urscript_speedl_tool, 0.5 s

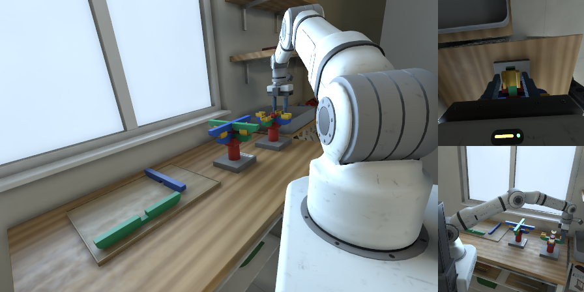R 276 215 996, 0 100 1, 73 0 -68, 43. Base. Camera 371, -4 35 94, 99 11 0

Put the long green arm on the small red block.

speedl(in_tool([-0.103, 0.019, -0.122, 0.00, 0.00, 0.00]), a=5)
rq_move(178)
set_base([0.000, 0.000, 0.000])
